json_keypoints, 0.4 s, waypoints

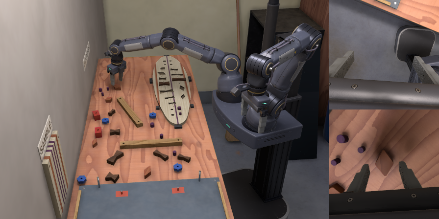R 612 -513 54, 7 -12 -99, -85 -53 0, 55. L 299 433 309, 0 0 -100, 0 -100 0, 110. Base. Camera 946 1376 1080, -26 -80 -54, -95 33 -2
{"right": {"points": [603.7, -499.2, 172.5, 643.9, -493.5, 53.6, 580.8, -533.4, 53.8]}, "left": {"points": [299.2, 433.1, 429.1, 298.9, 368.0, 309.2, 299.0, 498.0, 309.0]}, "base": [0.0, 0.0, 0.000]}

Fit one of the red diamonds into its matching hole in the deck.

{"right": {"points": [604.3, -499.4, 143.2, 644.5, -494.3, 24.3, 580.9, -533.4, 24.5]}, "left": {"points": [299.6, 433.2, 428.9, 299.4, 368.1, 309.0, 299.4, 498.1, 308.9]}, "base": [0.0, -0.2, 0.000]}
